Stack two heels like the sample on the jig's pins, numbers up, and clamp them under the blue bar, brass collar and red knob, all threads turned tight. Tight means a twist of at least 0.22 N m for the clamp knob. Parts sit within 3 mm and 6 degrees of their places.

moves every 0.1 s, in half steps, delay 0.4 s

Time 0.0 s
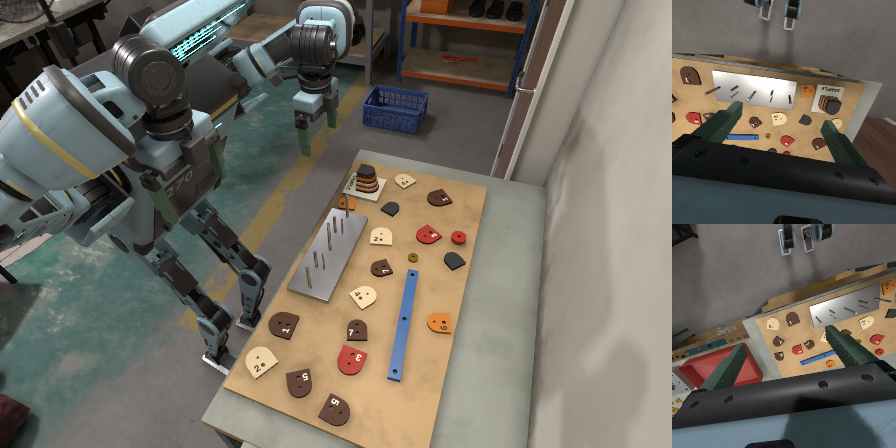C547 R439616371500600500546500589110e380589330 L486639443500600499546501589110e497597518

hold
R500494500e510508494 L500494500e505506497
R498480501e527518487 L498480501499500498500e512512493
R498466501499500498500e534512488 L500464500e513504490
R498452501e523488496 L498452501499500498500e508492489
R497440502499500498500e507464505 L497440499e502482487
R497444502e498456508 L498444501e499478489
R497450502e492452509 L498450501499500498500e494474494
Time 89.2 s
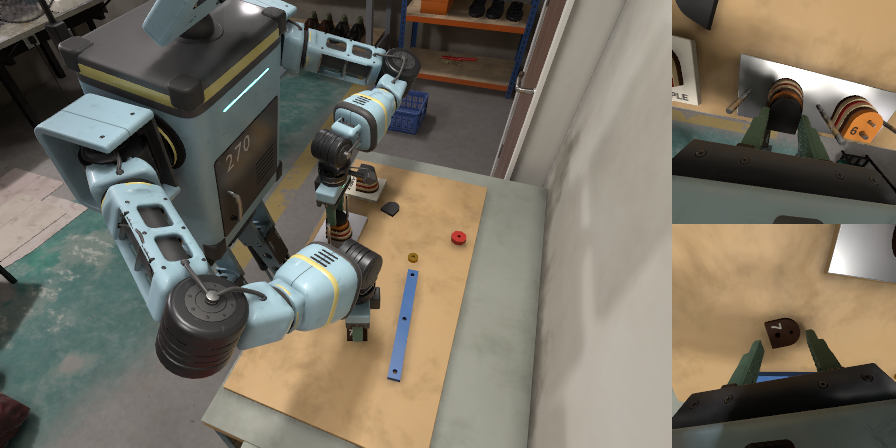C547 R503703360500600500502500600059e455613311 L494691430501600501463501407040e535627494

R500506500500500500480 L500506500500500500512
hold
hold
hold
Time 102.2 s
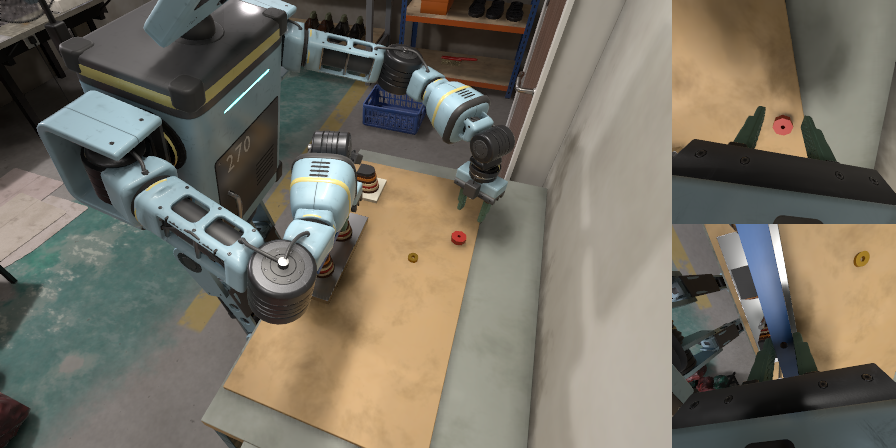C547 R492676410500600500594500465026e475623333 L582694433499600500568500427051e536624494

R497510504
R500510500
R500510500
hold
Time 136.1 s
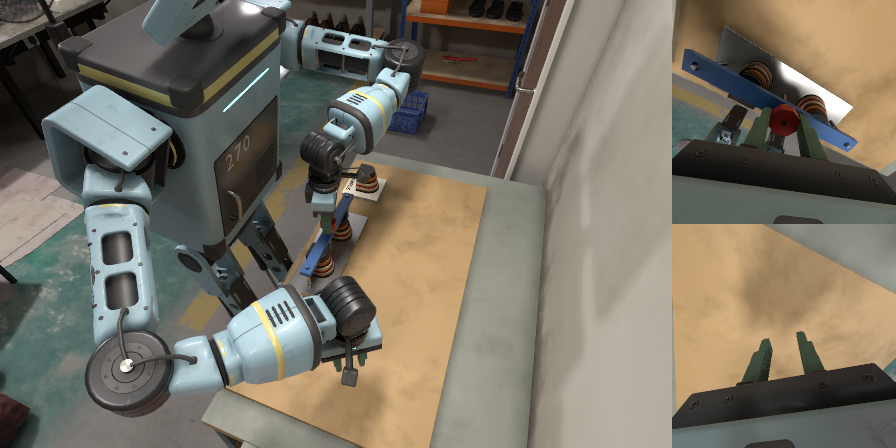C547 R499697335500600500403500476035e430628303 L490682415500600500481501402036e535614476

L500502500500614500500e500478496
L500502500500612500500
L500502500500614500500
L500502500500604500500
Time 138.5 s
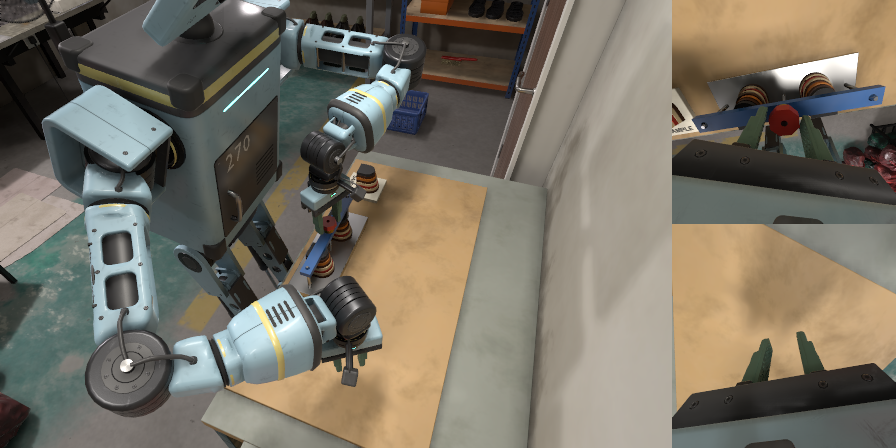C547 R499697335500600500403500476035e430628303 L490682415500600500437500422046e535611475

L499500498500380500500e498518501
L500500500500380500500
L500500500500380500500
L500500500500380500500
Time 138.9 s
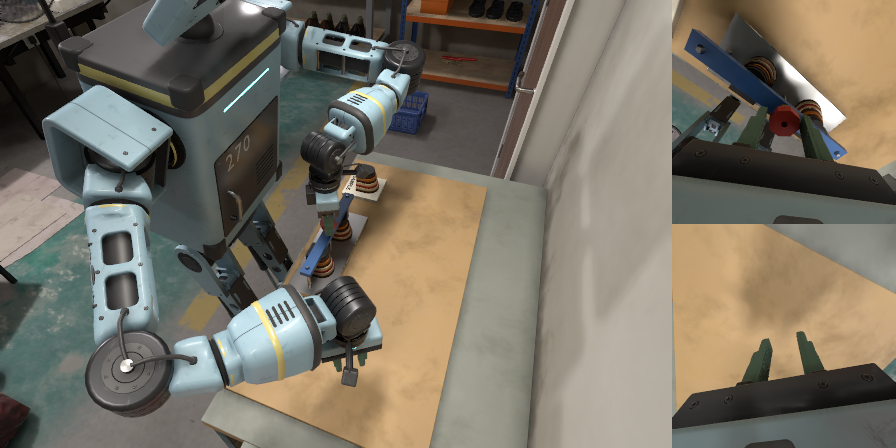C547 R499697335500600500403500476035e430628303 L490682415500600500521500402046e535615477

L500500500501380502500
L502500499500382500500e496522505
L502502499500380500500
L499500498500380500500
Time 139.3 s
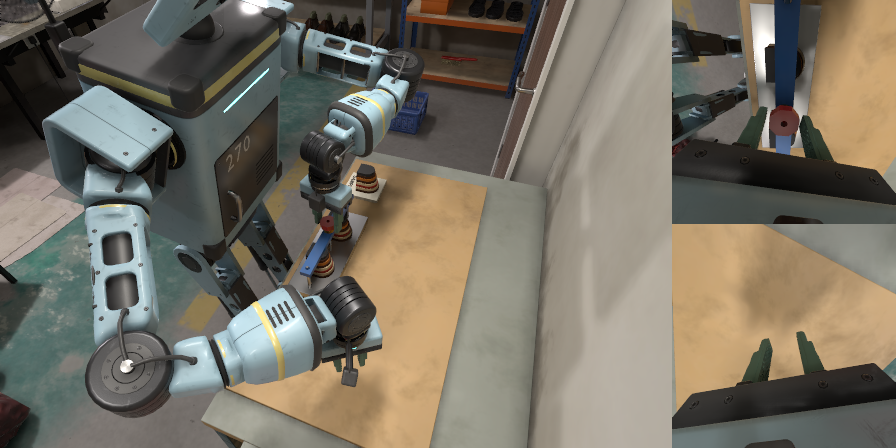C547 R499697335500600500403500476035e430629303 L490682415501600500583499445046e534620478

L498500501500382500500e493526504
L500500500500380500500
L500500500498380501500
L500500500498380501500e491530505
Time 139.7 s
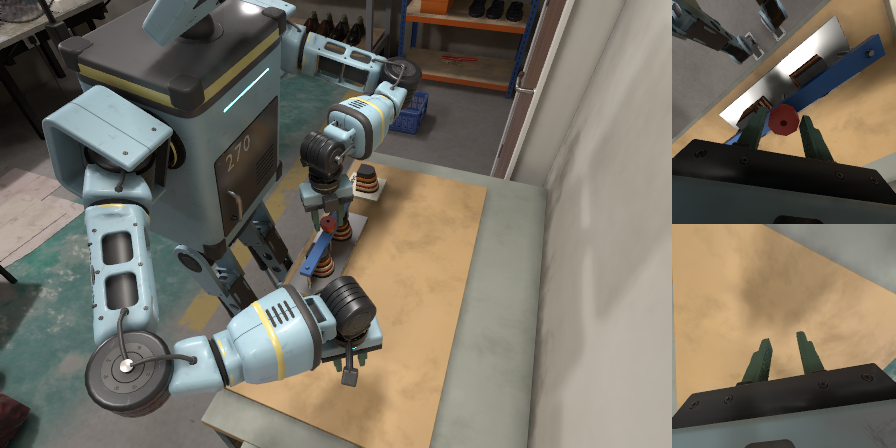C547 R499697335500600500403500476035e430628303 L490682415501600500592499540046e533625479

L500500500500388500500
L500500500500416500500
L499500498500444500481
L500500500500472500500
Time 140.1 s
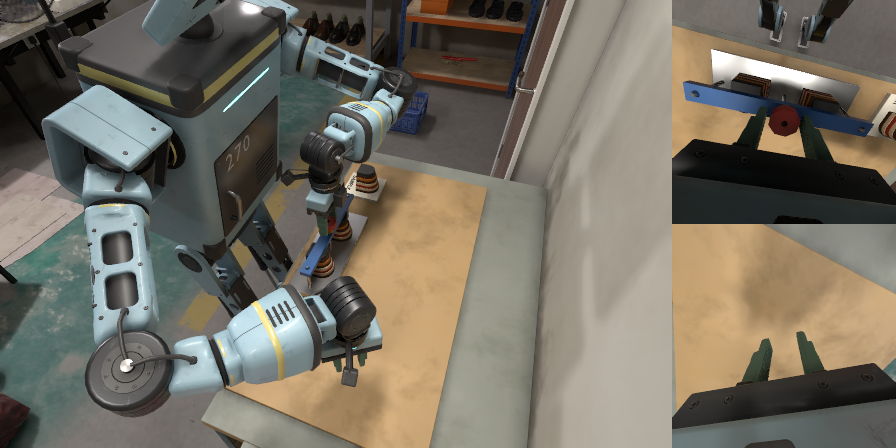C547 R499697335500600500403500476035e430628303 L490682415501600500537500593046e531632480

hold
hold
L502500499500512500500
L500500500500552500500
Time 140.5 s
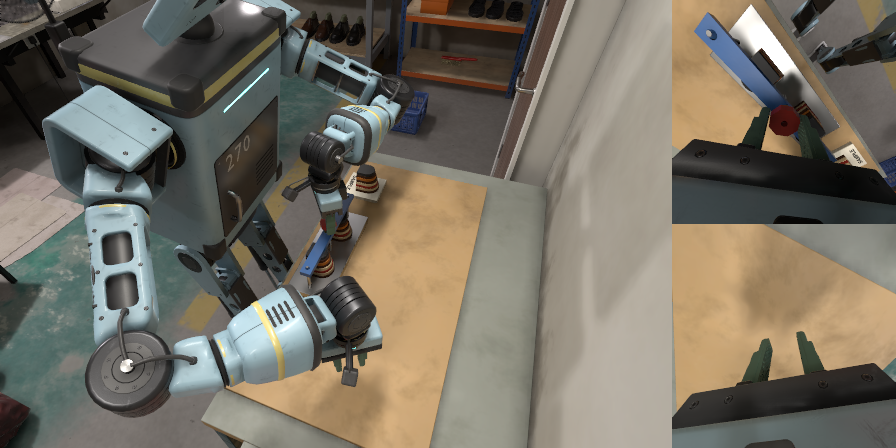C547 R499697335500600500403500476035e430628303 L490682415501600500471500596037e530637480

L500500500500592500500e512470498
L500500500500610500500
L500500500500614500500
L500500500500614500500
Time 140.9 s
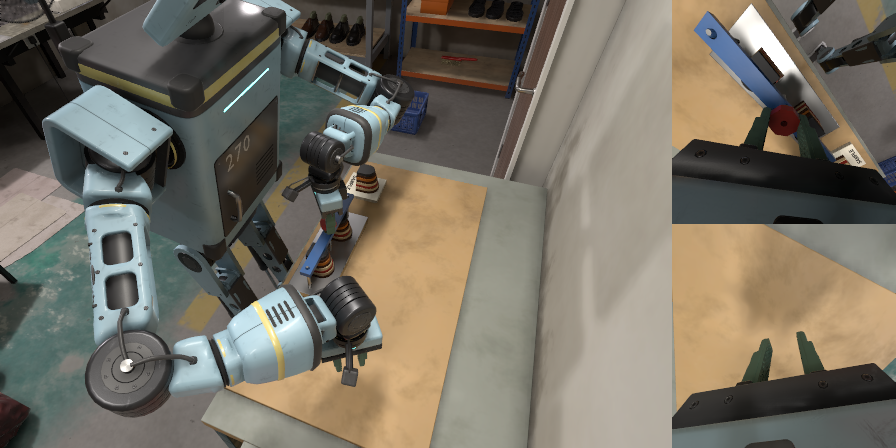C547 R499697335500600500403500476035e430628303 L490682415501600500478500597036e530637480

L500502500500614500500
L500502500500614500500e509468495
L500502500500614500500
L500502500500614500500
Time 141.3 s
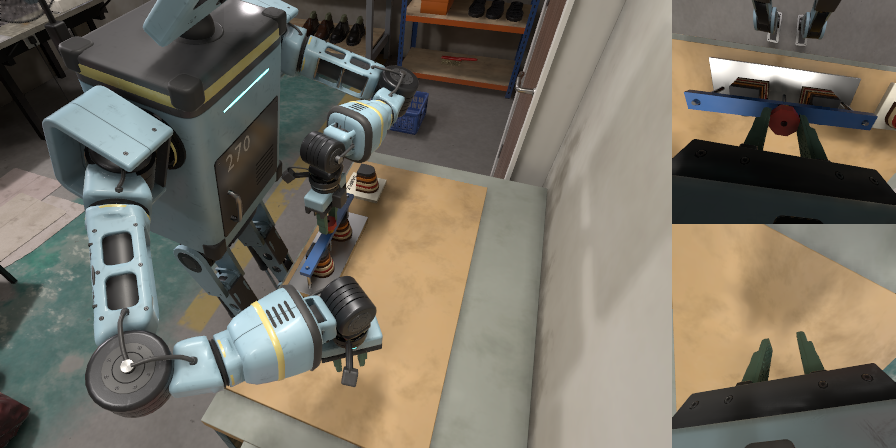C547 R499697335500600500403500476035e430629303 L490682415500600500555500583036e532631479

L500502500500614500500
L500502500500614500500
L500502500500614500500
L500502500500614500500e503472494
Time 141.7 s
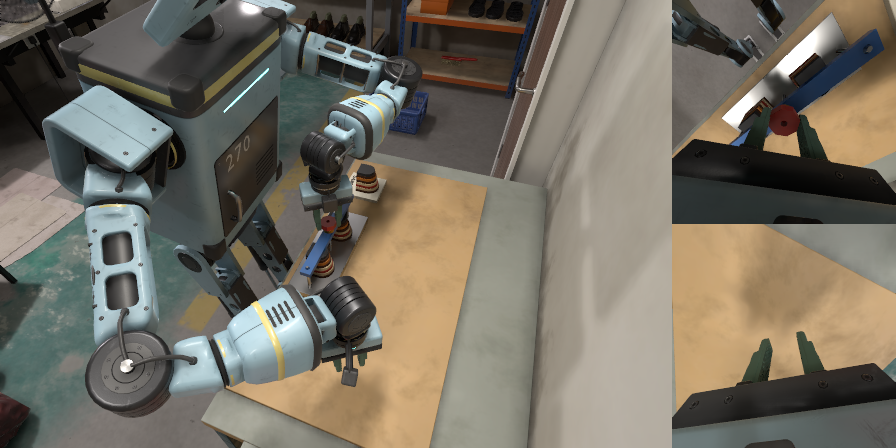C547 R499697335500600500403500476035e430629303 L490682415500600500599500514036e533625478

L500502500499614498500
L500502500499614498500
L500502500500614500500
L500502500500614500500
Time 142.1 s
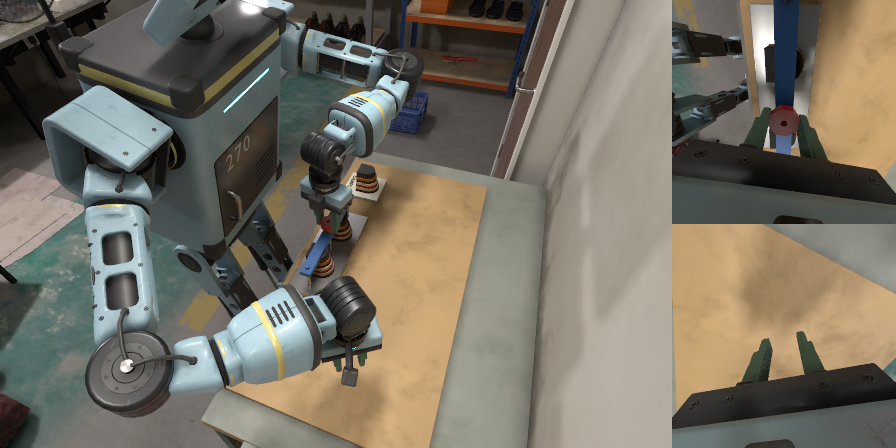C547 R499697335500600500403500476035e430629303 L490682415500600500576500436036e534620477

L500502500500614500500
L500502500500612500500e500478496
L500502500500614500500
L500502500498616501500
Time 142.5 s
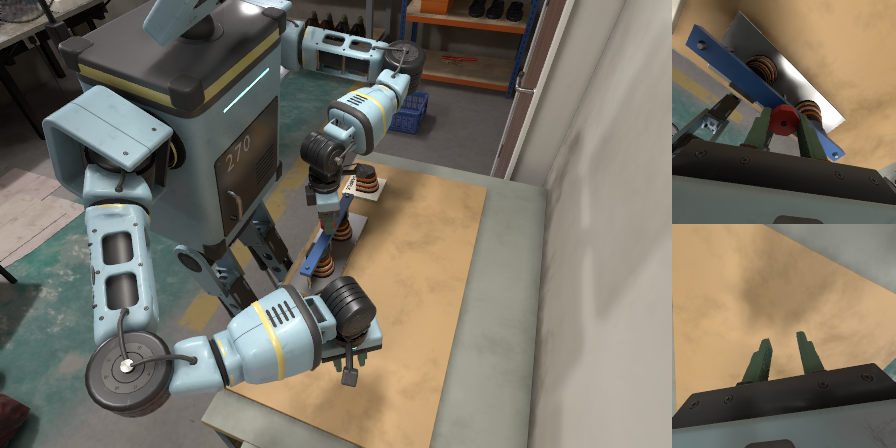C547 R499697335500600500403500476035e430629303 L490682415500600500502500400036e535615476

L501502502498614501500
L501502502500614500500
L500502500500614500500
L500502500500614500500e499480494
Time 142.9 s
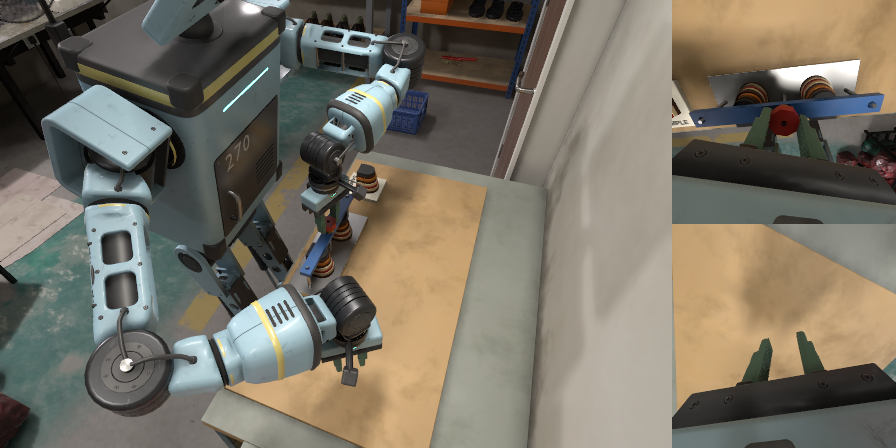C547 R499697335500600500403500476035e430628303 L490682415501600500435501424036e535610475

L501502502500604500500
L501502502500562500500
L501502502500522500500
hold
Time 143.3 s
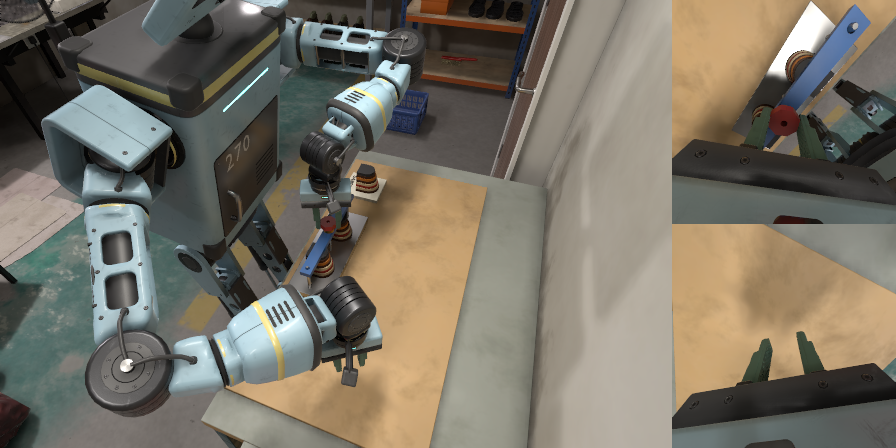C547 R499697335500600500403500476035e430628303 L490682415501600500400501510036e535607474

hold
L500500500500500500500
hold
hold
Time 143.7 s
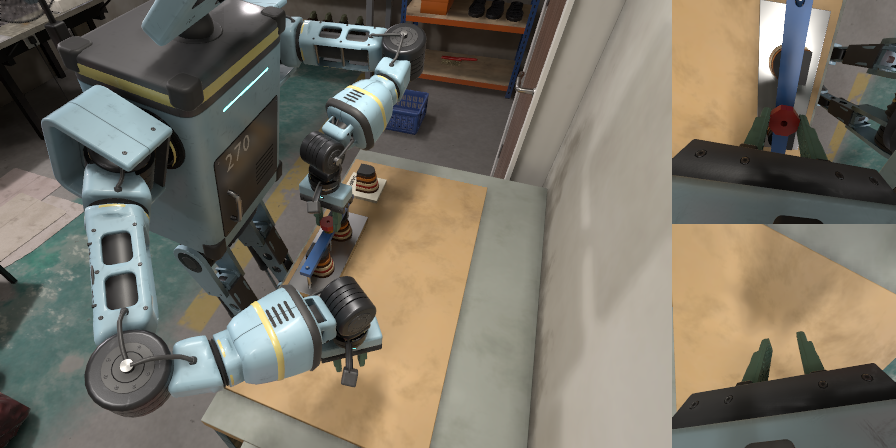C547 R499697335500600500403500476035e430628303 L490682415501600500412501547036e534604473

hold
L500500500500500500510
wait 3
L500500500500494500500
L500502500500458500500
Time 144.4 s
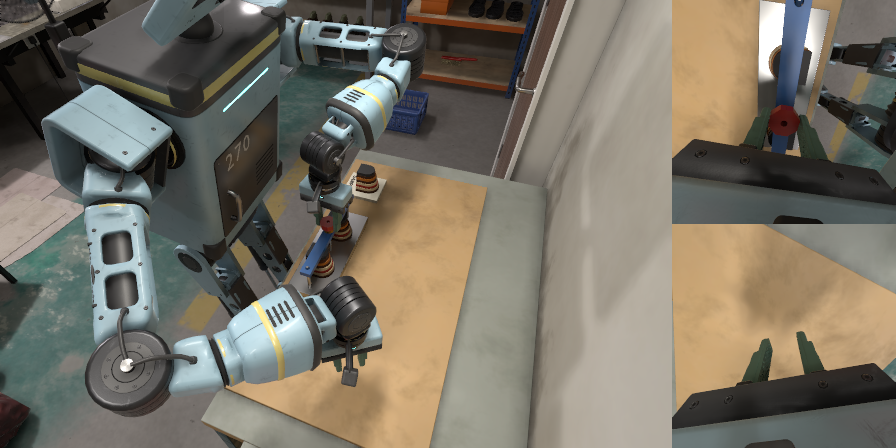C547 R499697335500600500403500476035e430628303 L490682415501600500412501547044e534604473

L500502500500416500500
L500502500500394500500
L500500500500388500500
L500500500500388500500e500512504
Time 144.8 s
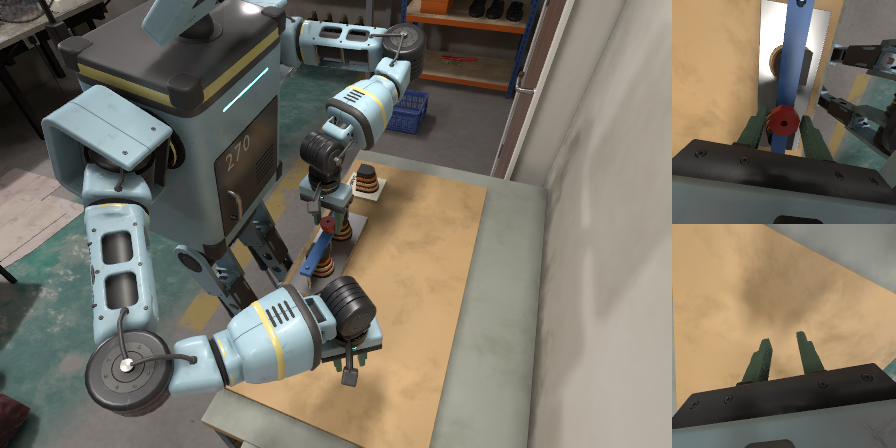C547 R499697335500600500403500476035e430628303 L490682415501600500409501542046e534604473

L500500500500390500500
L500500500500390500500
L498500501500390500500
L500500500500388500500
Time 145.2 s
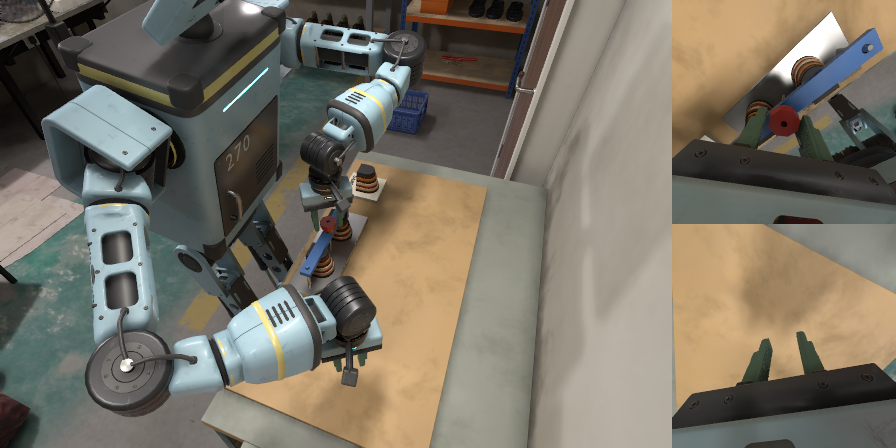C547 R499697335500600500403500476035e430628303 L490682415500600500406500467046e535608474

L500500500500390500500e500516504
L502500499500388500500
L500500500500390500500
L500500500500390500500
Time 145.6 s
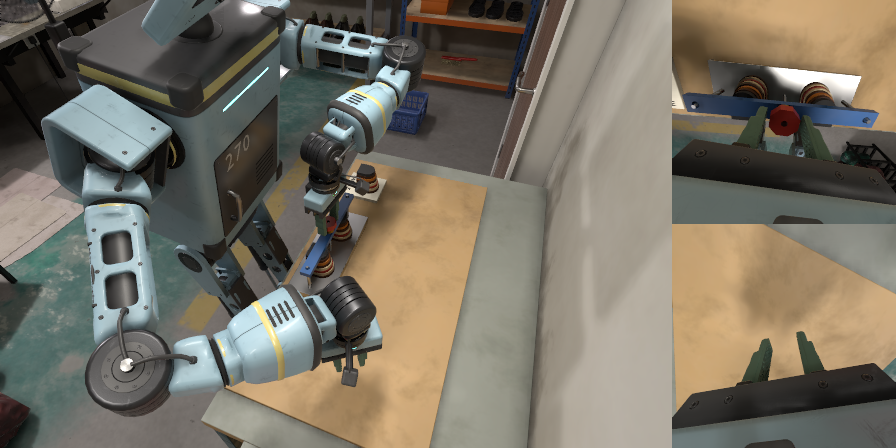C547 R499697335500600500403500476035e430628303 L490682415500600500460500408046e535612475

L500500500500390500500
L500500500500390500500e497518504
L499500498500390500500
L500500500500388500500
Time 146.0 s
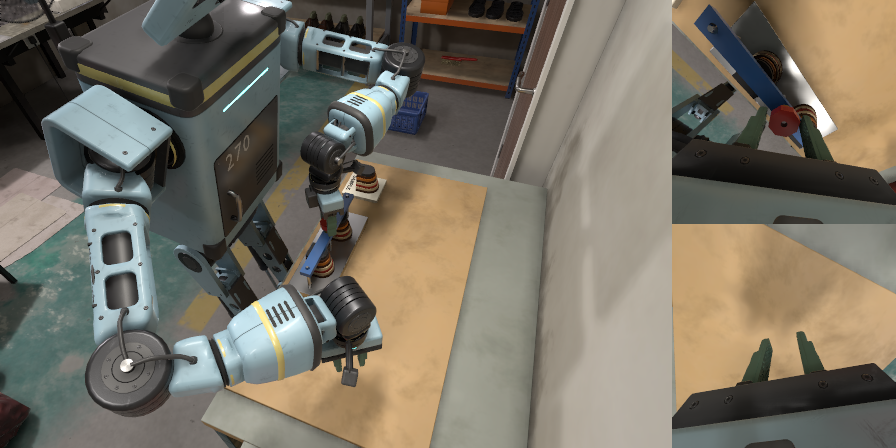C547 R499697335500600500403500476035e430628303 L490682415500600500541500409046e534616477

L500500500500390500500
L500500500500390500500e496522505
L500500500500388500500
L500500500500388500500
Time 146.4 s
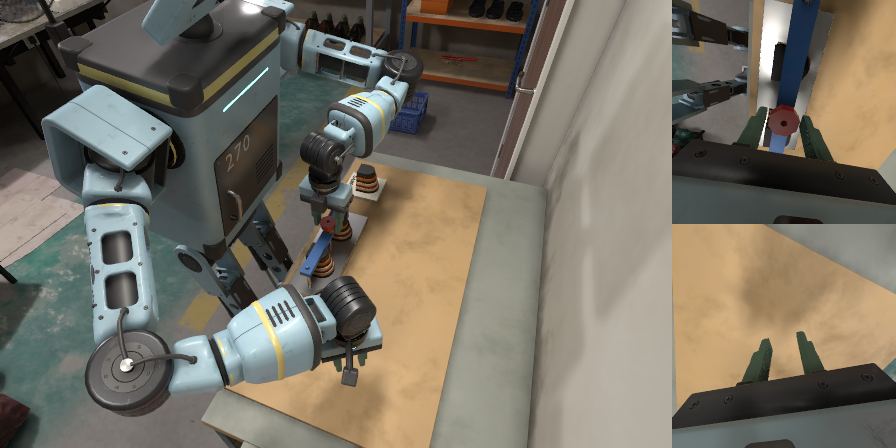C547 R499697335500600500403500476035e430628303 L490682415501600500595499468046e534621478

L500502500498390501500
L500500500498390501500e494524506
L500500500500388500500
L499500498500390500500
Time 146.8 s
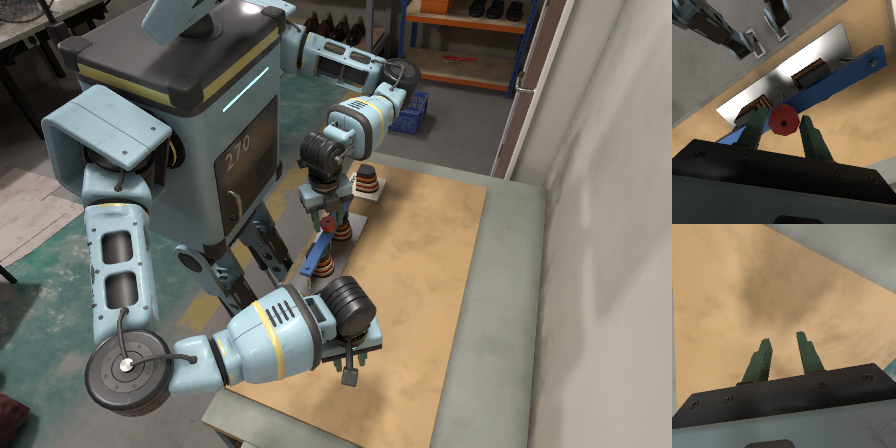C547 R499697335500600500403500476035e430628303 L490682415501600500588499548046e533626479

L501500497500394500500
L500500500500414500500e493520504
L500500500500440500481
L500500500498468501500
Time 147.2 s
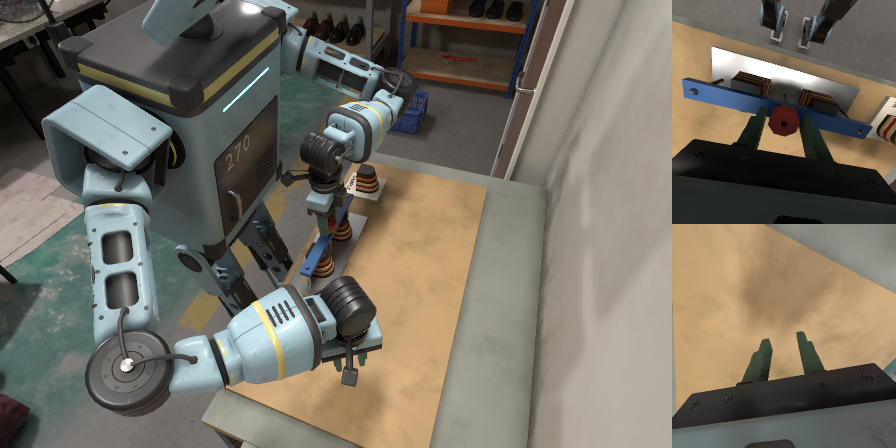C547 R499697335500600500403500476035e430628303 L490682415501600500534500594046e531632480

hold
hold
L501500497500506500500
L501500497500544500500
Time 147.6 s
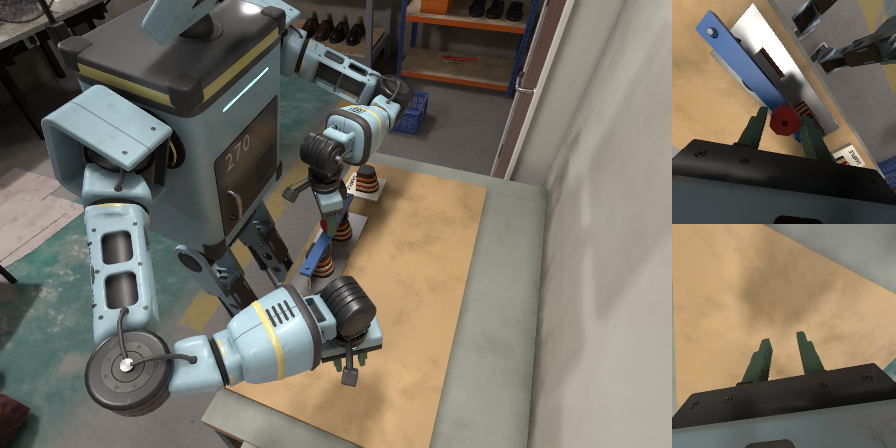C547 R499697335500600500403500476035e430628303 L490682415501600500472500596045e529637480

L499500498500588500500
L500502500500612500500
L500502500500616500500e513464495
L500502500500614500500
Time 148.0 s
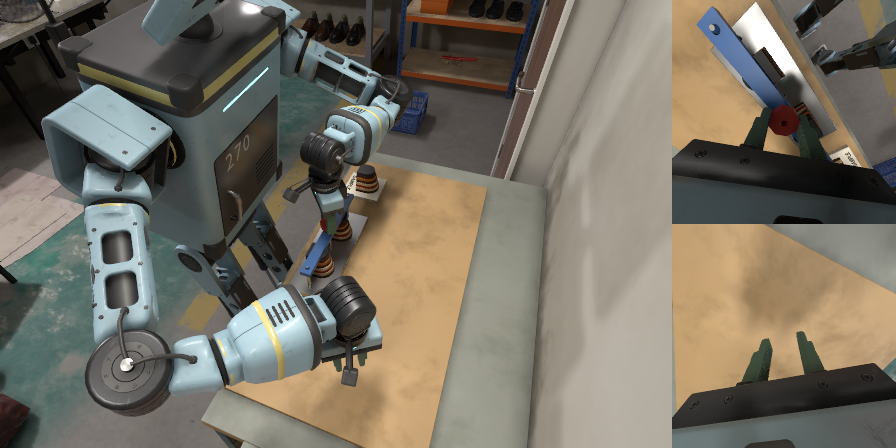C547 R499697335500600500403500476035e430628303 L490682415500600500471500596036e529637480

L500502500500614500500
L500502500500616500500
L500502500499616498500
L500502500499614498500
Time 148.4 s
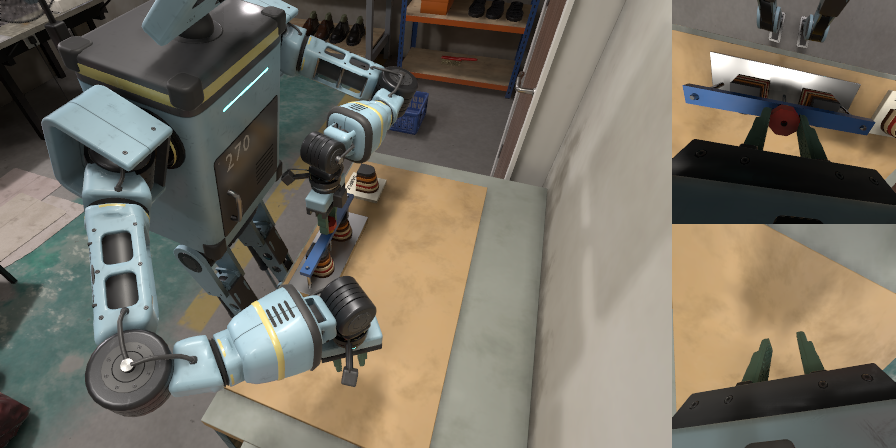C547 R499697335500600500403500476035e430628303 L490682415500600500540500592036e531632480

L500502500500614500500e506468494
L500502500500616500500
L500502500499616498500
L500502500499614498500
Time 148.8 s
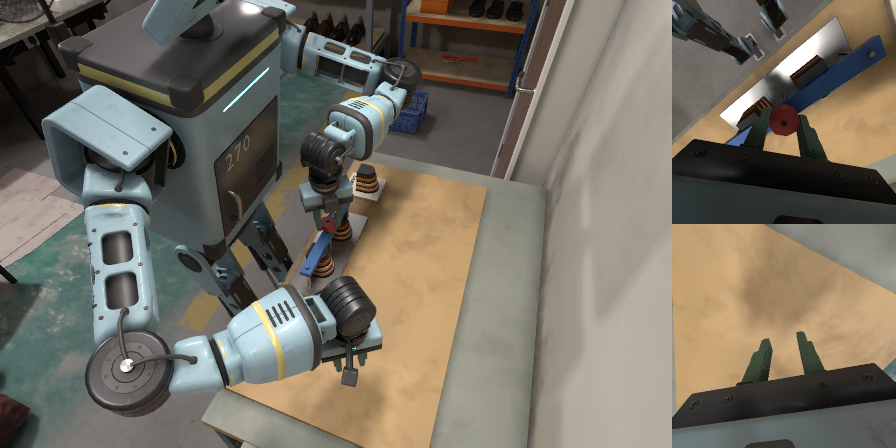C547 R499697335500600500403500476035e430628303 L490682415500600500598500520036e533626479

L500502500500614500500
L500502500500616500500
L500502500500614500500
L500502500500614500500e502474495
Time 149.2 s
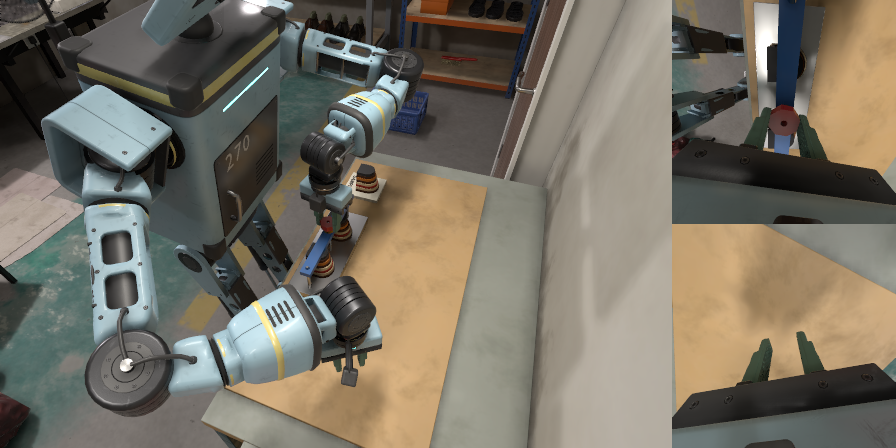C547 R499697335500600500403500476035e430628303 L490682415500600500579500439036e534620477

L500502500498616501500
L500502500500616500500
L500502500500612500500
L500502500500596500500
